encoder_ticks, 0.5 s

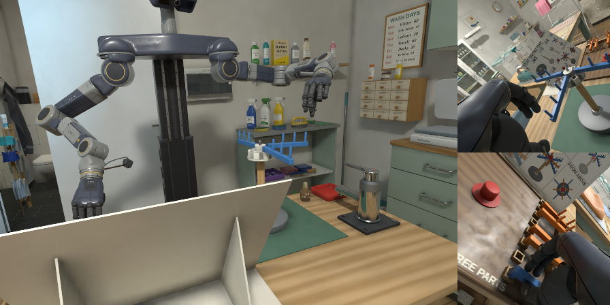R joints 99 55 -128 106 8 -42 45, 398 -319 40, 5 -12 -99, 100 1 5, 16, tips 15 32 125, 23 63 126, 6 63 125, -10 40 66, -21 39 59. L joints 94 84 -86 87 135 -65 -67, 444 375 322, 22 -27 -94, -60 72 -35, 40, tips 15 -19 125, 24 -74 125, 6 -74 125, -10 -40 66, -21 -39 59. Torso joints 712. Base. Camera 1178 -178 402, -92 32 -23, 34 94 -5
3174,2675,589,3255,2141,1572,2565,16,15,32,125,23,63,126,6,63,125,-10,40,66,-21,39,59,3115,3000,1073,3043,3580,1305,1285,40,15,-19,125,24,-74,125,6,-74,125,-10,-40,66,-21,-39,59,712,0,0,2048

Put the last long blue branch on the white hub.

3175,2675,588,3255,2140,1572,2565,0,15,38,125,23,54,125,6,58,125,-10,40,66,-21,39,59,3115,3000,1073,3043,3580,1305,1285,39,15,-19,125,24,-74,125,6,-74,126,-10,-40,66,-21,-39,59,711,0,0,2048
